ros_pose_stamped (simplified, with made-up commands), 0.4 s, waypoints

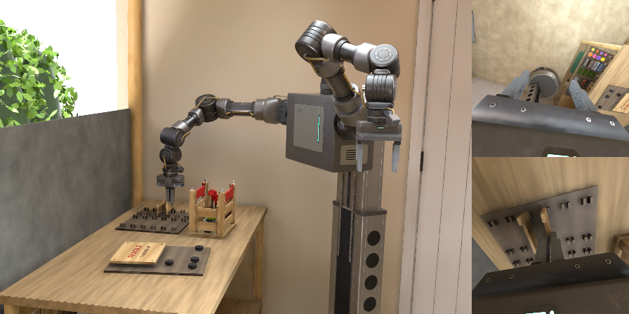R 542 -444 66, 0 0 -100, -83 56 0, 5. L 281 610 383, -1 0 -100, 89 -46 -1, 80. Base. Camera 1182 1769 618, -39 -91 -15, -92 39 2
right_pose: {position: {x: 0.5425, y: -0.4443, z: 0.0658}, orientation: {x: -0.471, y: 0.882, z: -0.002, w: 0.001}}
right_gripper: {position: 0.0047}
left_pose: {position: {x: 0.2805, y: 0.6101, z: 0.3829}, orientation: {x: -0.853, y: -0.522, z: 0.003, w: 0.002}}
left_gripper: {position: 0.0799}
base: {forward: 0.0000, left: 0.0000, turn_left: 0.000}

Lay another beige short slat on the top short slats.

right_pose: {position: {x: 0.5060, y: -0.3975, z: 0.2012}, orientation: {x: -0.623, y: 0.782, z: -0.001, w: 0.000}}
right_gripper: {position: 0.0000}
left_pose: {position: {x: 0.2799, y: 0.6106, z: 0.3828}, orientation: {x: -0.853, y: -0.522, z: 0.003, w: 0.001}}
